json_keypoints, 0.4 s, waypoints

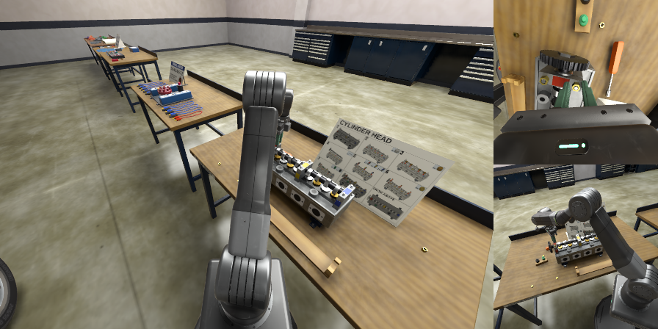R 674 -179 196, 0 0 -100, 83 -56 0, 22. Base. Camera -84 -2 703, 75 -1 -66, -2 -100 0
{"arm": {"points": [674.1, -179.1, 315.6, 656.5, -167.0, 195.7, 691.5, -190.5, 195.6]}, "base": [0.0, 0.0, 0.000]}

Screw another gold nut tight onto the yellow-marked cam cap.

{"arm": {"points": [639.6, -148.2, 351.9, 619.0, -141.4, 232.0, 659.3, -154.1, 231.8]}}
